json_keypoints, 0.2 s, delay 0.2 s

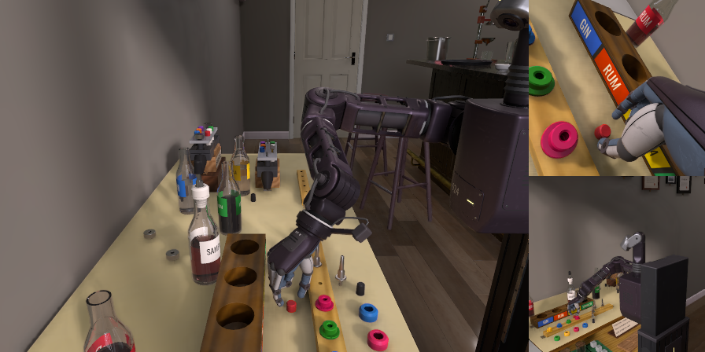R 456 142 829, 0 0 -100, 86 52 0, 17, tips 13 18 104, 13 60 106, 5 36 62, -9 34 55, -18 33 50. Base. Camera 474 661 1245, 4 -94 -35, -100 -4 -1
{"arm": {"points": [456.3, 141.8, 948.8, 440.3, 132.2, 828.8, 472.3, 151.5, 828.8], "thumb": [12.7, 18.2, 104.3], "index": [12.8, 60.0, 105.6], "middle": [5.4, 36.4, 62.1], "ring": [-8.5, 33.7, 55.4], "little": [-18.2, 32.9, 50.2]}, "base": [0.0, 0.0, 0.000]}

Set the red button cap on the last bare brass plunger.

{"arm": {"points": [454.8, 141.6, 934.6, 441.9, 133.9, 814.6, 467.6, 149.4, 814.6], "thumb": [12.7, 23.2, 104.3], "index": [12.8, 54.0, 105.5], "middle": [5.4, 36.6, 61.7], "ring": [-8.6, 33.6, 55.4], "little": [-17.9, 33.2, 49.8]}, "base": [0.0, -0.1, 0.000]}
